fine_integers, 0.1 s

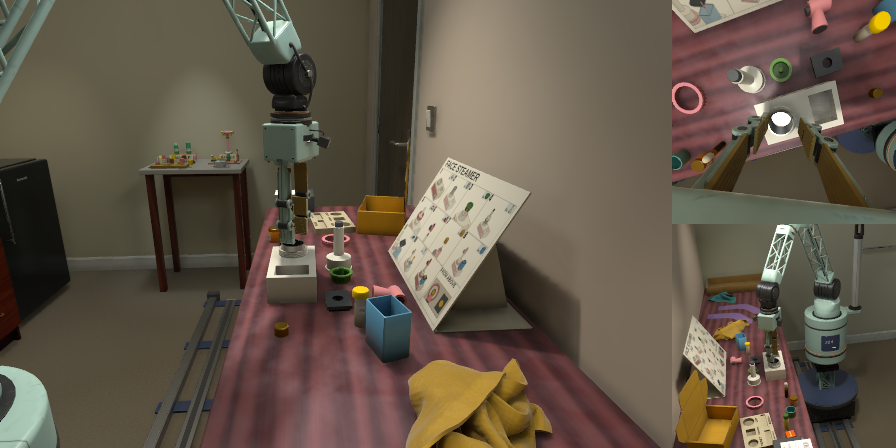R 558 -421 125, 0 0 -100, -90 43 0, 59. Base. Camera -388 -441 423, 95 -8 -29, -8 -100 0
55765,-42120,12451,16744,-26570,26,5875,0,0,0

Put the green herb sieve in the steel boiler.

52702,-44848,13051,18446,-25419,27,3667,6,6,-2
